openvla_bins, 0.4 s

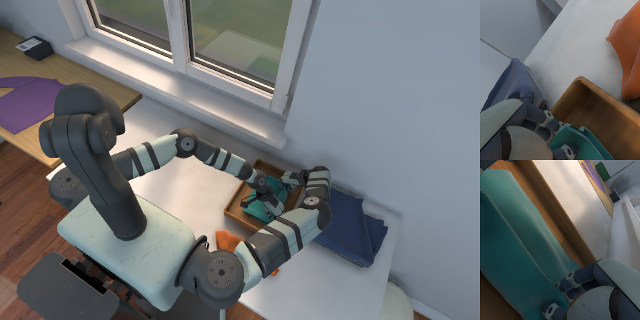R 196 118 1160, -1 53 85, -86 -43 26, 3, tips 16 36 102, 19 52 106, 5 51 105, -10 45 103. L 121 223 1077, -7 59 81, -87 -44 24, 4, tips 14 -36 102, 18 -53 105, 3 -52 105, -10 -49 103. Base. Camera 1028, 7 -60 -80

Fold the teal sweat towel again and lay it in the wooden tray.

115 109 115 128 128 128 0 128 128 128 128 128 128 128 128 128 128 128 128 115 109 116 128 128 128 0 128 128 128 128 128 128 128 128 128 128 128 128 128 128 128
